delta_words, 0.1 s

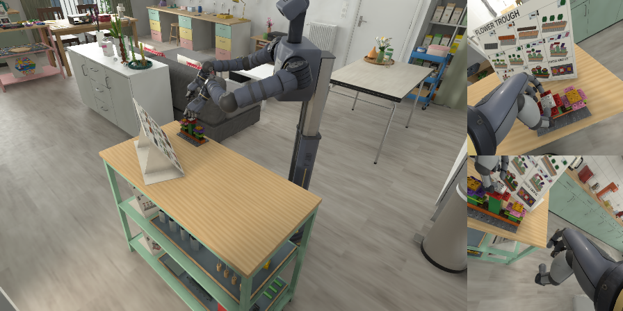R -225 751 1676, 0 100 0, -86 1 -51, 24, tips 17 19 106, 16 74 108, 7 43 74, -10 40 66, -21 39 60. L -221 758 1455, -18 97 17, 68 -1 73, 22, tips 16 -21 107, 17 -72 108, 6 -45 65, -10 -42 57, -22 -41 52. Base. Camera 893, 1 57 82, 100 -3 0

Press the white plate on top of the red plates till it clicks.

R right 0 close 1t500500500i500499500m500500500r500500500l500500499 L right 0 open 1t500500500i500500500m500500506r500502506l501503504 B500500500
